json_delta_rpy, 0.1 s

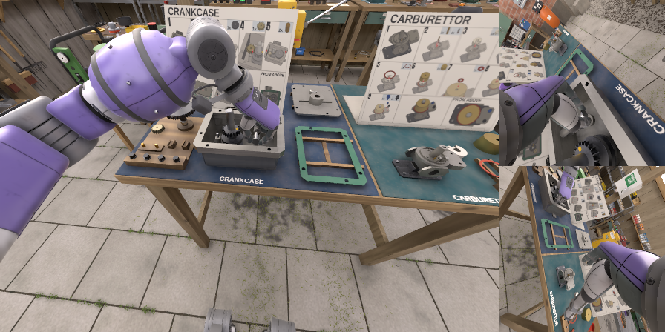R 348 -386 242, 27 -32 -91, 76 65 0, 96, tips 15 -12 123, 21 106 124, 4 106 125, -13 107 122. L 509 34 62, 23 15 -96, -3 99 15, 6, tips 15 -32 124, 15 -61 126, 6 -44 65, -10 -39 61. Base. Camera 186 10 353, 63 8 -77, 13 -99 0

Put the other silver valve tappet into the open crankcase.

{"left": {"position": {"x": 2.6, "y": 0.2, "z": -1.0}, "rotation": {"roll": 0.1, "pitch": -0.2, "yaw": 0.0}, "grip": 0.00}}
